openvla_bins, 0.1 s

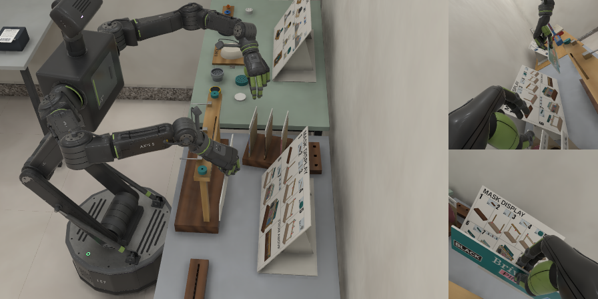R 8 61 1641, 7 61 79, 99 3 -11, 0, tips 15 39 124, 24 53 126, 5 53 125, -10 43 56, -22 41 51. L 107 -198 1887, 12 90 42, -23 -39 89, 28, tips 15 -25 124, 24 -68 125, 6 -68 125, -10 -40 66, -21 -39 59. Base. Camera 1508, -4 -71 -71

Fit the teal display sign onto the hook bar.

127 110 133 127 129 128 0 128 128 128 128 128 128 128 128 128 128 128 128 128 128 128 128 128 128 128 128 128 74 128 128 128 128 128 128 128 128 128 128 128 128 128 128 128 128 128 128
